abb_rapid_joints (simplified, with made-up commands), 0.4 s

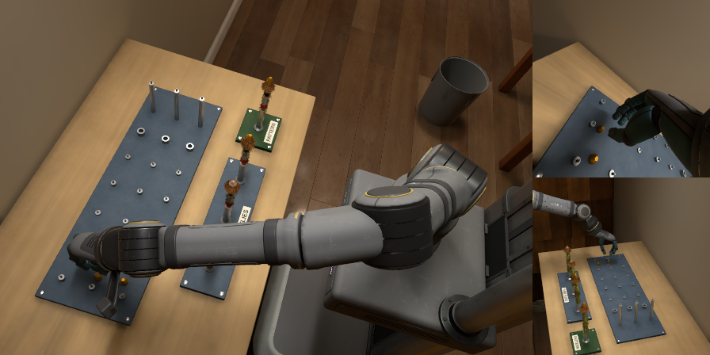R joints 117 -56 132 76 16 35 43, 575 260 56, 0 0 -100, 97 -24 0, 13, tips 12 27 104, 20 53 105, 5 52 105. Torso joints 509. Base. Camera 345 479 802, 0 -55 -84, -95 -25 16
MoveAbsJ [116.6,-56.3,131.8,76.1,16.0,34.9,42.9], v10, fine, tool0;
g_MoveTo 13.3;
Set_thumb [12.3,26.5,104.1];
Set_index [20.3,52.6,105.3];
Set_middle [5.4,52.2,104.9];
Set_torso [508.8];
Set_base [0.0,0.0,0.0];

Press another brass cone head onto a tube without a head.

MoveAbsJ [116.8,-58.2,131.7,74.8,16.6,35.1,44.2], v30, fine, tool0;
g_MoveTo 13.6;
Set_thumb [12.4,26.7,104.3];
Set_index [20.0,53.1,105.3];
Set_middle [5.3,51.8,104.7];
Set_base [0.1,-0.1,0.0];
